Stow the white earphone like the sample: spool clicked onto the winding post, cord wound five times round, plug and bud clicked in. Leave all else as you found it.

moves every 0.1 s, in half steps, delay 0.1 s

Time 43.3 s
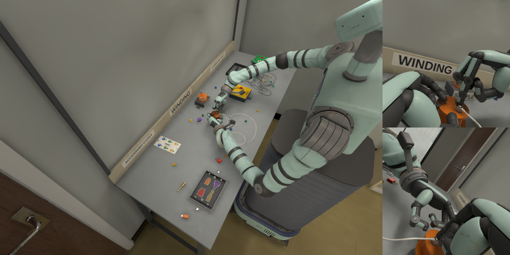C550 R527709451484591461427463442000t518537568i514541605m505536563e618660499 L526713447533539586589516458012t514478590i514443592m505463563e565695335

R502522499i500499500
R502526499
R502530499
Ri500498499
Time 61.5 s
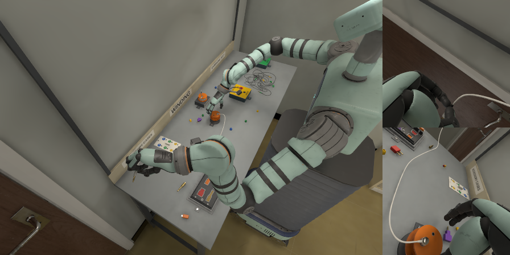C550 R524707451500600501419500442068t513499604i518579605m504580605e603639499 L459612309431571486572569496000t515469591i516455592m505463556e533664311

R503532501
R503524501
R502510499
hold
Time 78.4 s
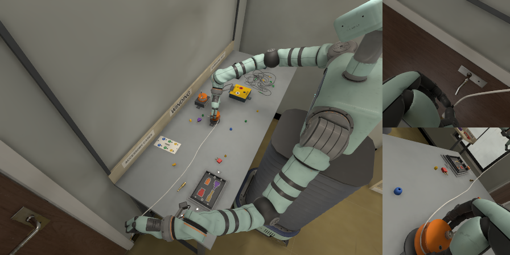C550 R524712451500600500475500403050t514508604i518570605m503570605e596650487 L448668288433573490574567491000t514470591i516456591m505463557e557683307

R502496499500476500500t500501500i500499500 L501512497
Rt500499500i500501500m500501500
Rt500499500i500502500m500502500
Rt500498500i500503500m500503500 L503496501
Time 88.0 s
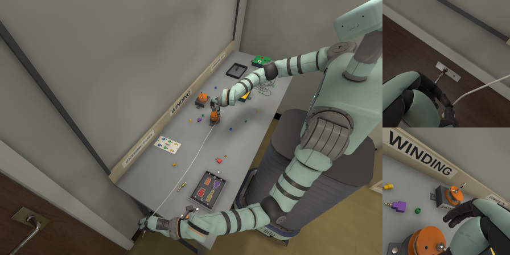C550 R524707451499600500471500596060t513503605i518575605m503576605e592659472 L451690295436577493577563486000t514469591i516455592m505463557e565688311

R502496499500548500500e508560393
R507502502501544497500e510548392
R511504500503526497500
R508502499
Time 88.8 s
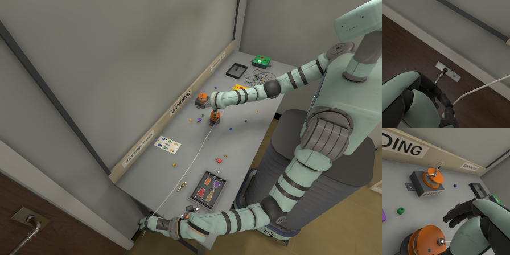C550 R524707451500600501512499599060t513503605i518575605m503576605e592669450 L451690295436577493577563486000t514469591i516455592m505463557e565689311

hold
R504496499
hold
R504498501
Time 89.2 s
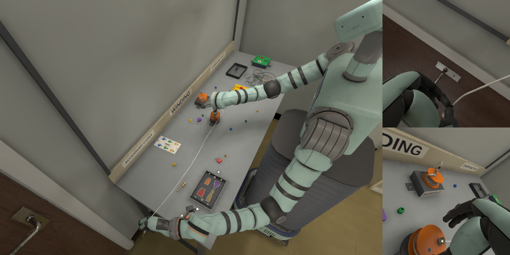C550 R524707451500600501512499599060t513503605i518575605m503576605e592669450 L451690295436577493577563486000t514469591i516455592m505463557e565689311

hold
hold
R502510499t500502500i500499500m500499500
R502530499t500504500i500497500m500498500
R503530503t500504500i500495500m500495501e496492512
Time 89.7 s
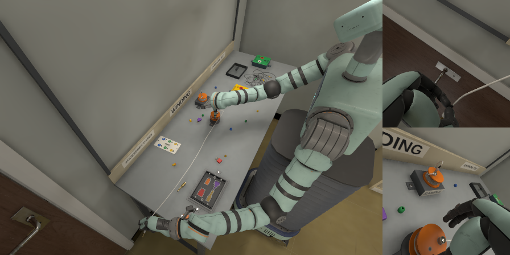C550 R524708451500600501512499599060t513503605i518575605m503575605e592669450 L451690295436577493577563486000t514469591i516455592m505463557e565689311

Rt500504500i500495500e497494510
R504498501498500501500t500504500i500495500m500495500
Rt500504500m500496500
Rt500502500i500499500m500499500
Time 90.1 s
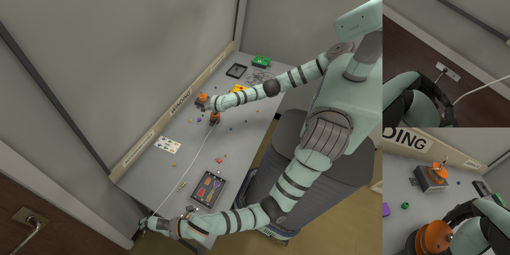C550 R524713451500600501512499599051t513507605i518571605m503571606e592668452 L451690295436577493577563486000t514469591i516455592m505463557e565689311

Rt500503500i500498500 L503496501
hold
Rt500504500i499497500m500498500
hold
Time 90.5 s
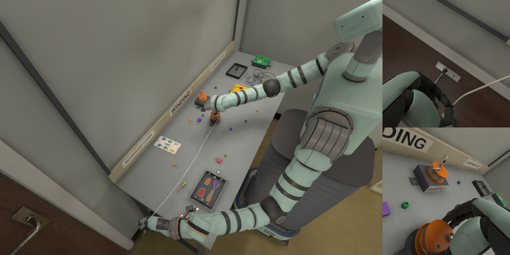C550 R524712451500600500512500599050t513508605i518571605m503571606e592668452 L451690295436577493577563486000t514469591i516455592m505463557e565689311

hold
R502496499500484500500i500497500m500498499e500496523 L506496504
R502496499500460500500 L507498508500502500500
R503496501500434500500e520496578 L509500512
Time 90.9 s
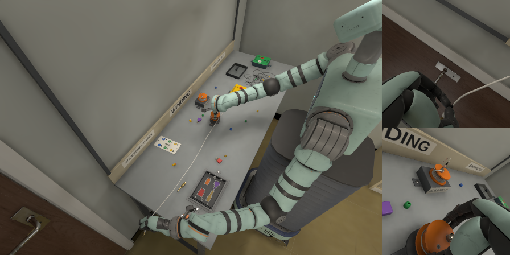C550 R524712451500600501503499600050t513508605i518570605m503570605e592668454 L451690296436577493577563486000t514469591i516455592m505463557e565689311

R503496503500414500500 L509500514
R505498502497404499500 L510500516499502498500
R504498501497400499500 L511502517
R502496499500398500500 L510502516
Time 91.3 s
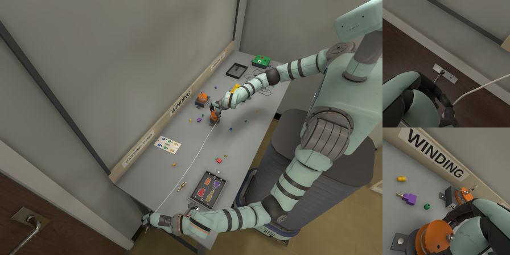C550 R524713451500600501450499587050t513508605i518570605m503570605e598666473 L453691298437577494577562485000t514469591i516455592m505463557e567690312

R503496501500400500500 L510502516500502500500e503506514
R501496502497400499500 L510502516
R501496502497398499500 L510500516501502497500
R503494501497400499500 L510502516
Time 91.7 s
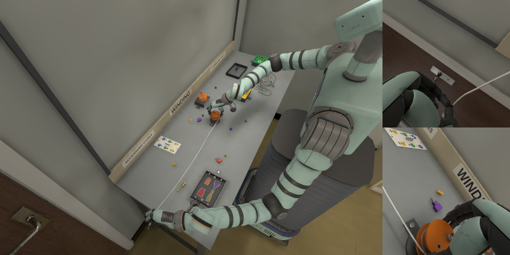C550 R524713451501600501402501518049t513508605i518570605m503570605e605658491 L455693302437578495577562484000t514469591i516455592m505463557e568691315

R503496501497400499500 L510502516499502498500
R501496502498402501500t499504500i500497500 L510502516
R497492503498406501500i500497500m500498500 L510500516500502500500
R495492504498408501500i500497500 L510500516500504500500
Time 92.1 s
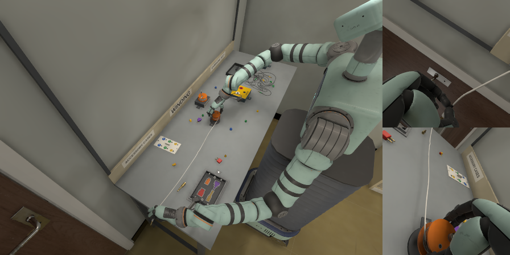C550 R525713451501600502415502447047t513509605i518569605m503569605e605647498 L456694305438578495578560483000t514469591i516455592m505463557e570692316

R496492501496404501500 L510502516
R499494498496400499500 L510502516499502498500
R501494497497400499500t500504500 L510502516
R501494496498418501500 L509500512
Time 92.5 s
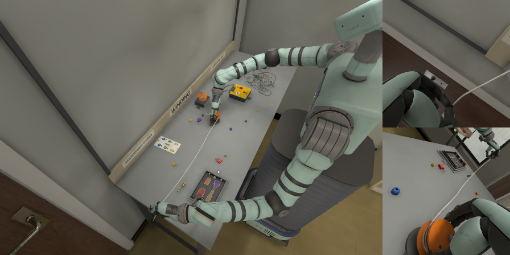C550 R524713451500600501472501404047t512509605i518568605m503568605e598650490 L458695309439579496578560481000t514469591i516455592m505463557e571693318

R502494495498458501500
R503494497500488500500
L504494501500502500500
hold
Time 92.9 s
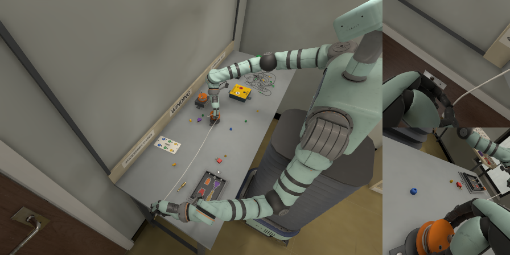C550 R524713451500600500500500400047t512508605i518567605m503568605e591649480 L459695310439579497578560481000t514469591i516455592m505463557e572694319

L503498501500500500500
hold
hold
hold
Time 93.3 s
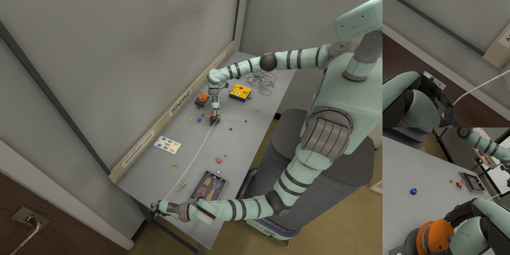C550 R524712451500600500500500400047t512508605i518567605m503568605e591649480 L459696310439579497578559481000t514469591i516455592m505463557e572694318

R504496499500476500500 L505496502
R502496499500454500500t500503500i500499500 L506498506
R501496497500466500500t500501500i500499500 L504500505
Rt500499500i500501500m500501500
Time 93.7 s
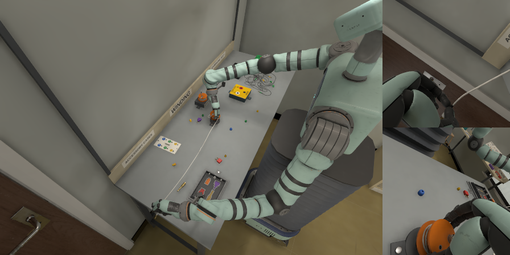C550 R524713451500600500520500402047t512508605i518567605m503568605e587648473 L459696311439579497578559481000t514469591i516455592m505463557e573694319

Rt500499500i500502500m500502500
R506496500t500498500i500503500m500503500
Rt500498500i500503500m500503500
Rt500495500i500507500m500506500
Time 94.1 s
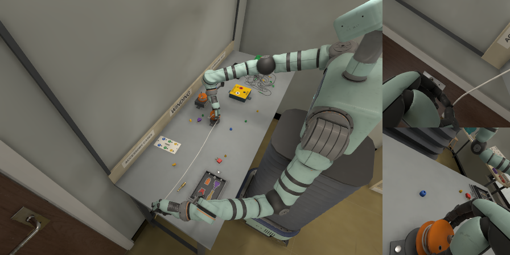C550 R524712451500600500522500403051t512506605i518569605m503570605e585648471 L459696311439579497578559481000t514469591i516455592m505463557e573694319

Rt500496500
Rt500498500
R504496501500498500500
hold
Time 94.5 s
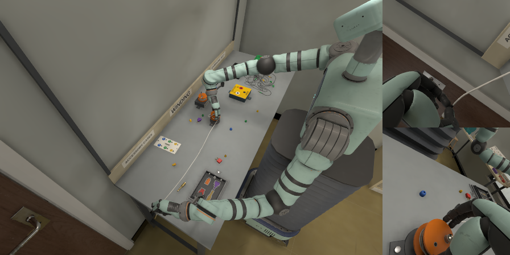C550 R524712451500600500522500402060t512502605i518575606m503575605e585648471 L459696311439579497578559481000t514469591i516455592m505463557e573694319

R504496501500500500500
R504494499
R502476499
R504460501500508500500
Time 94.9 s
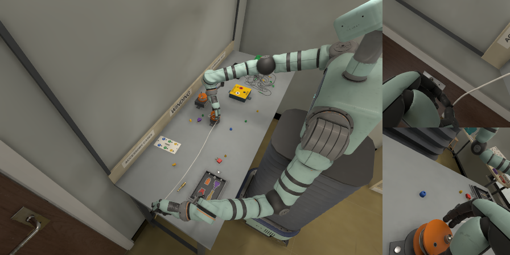C550 R524712451500600500523500403060t512503605i518576605m503575605e585648470 L459696311439579497578559481000t514469591i516455592m505463557e573694319

R505470502500544500500
R505488502500582500500e560504597
R505494502499598503500
R504496501499602503500
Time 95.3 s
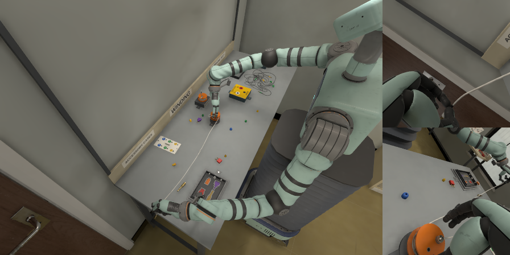C550 R524707451501600502481502402060t512503605i518576605m503575605e593647485 L459696311439579497578559481000t514469591i516455592m505463557e573694319

R503498501499602503500
R502498499499598503500
R505498496498594501500e518486521
R505498496498592501500
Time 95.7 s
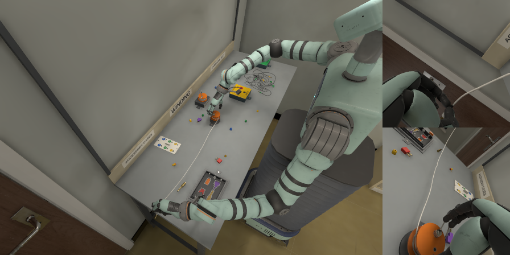C550 R524707451501600502419502441060t512503605i518576605m503575605e603641498 L459696311439579497578559481000t514469591i516455592m505463557e573694319

R501498502499596503500
R499496503499602503500
R501496502501604502500
R501496502501604502500
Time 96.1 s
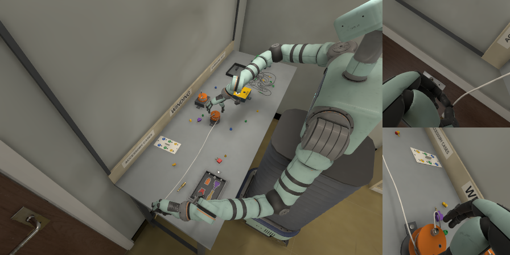C550 R525707451501600500401501510060t512503605i518576605m503575605e604647497 L459696311439579497578559481000t514469591i516455592m505463557e573694319

R501496502503604501500
R500496500503604501500
R503498501503604501500
R504498501502604499500
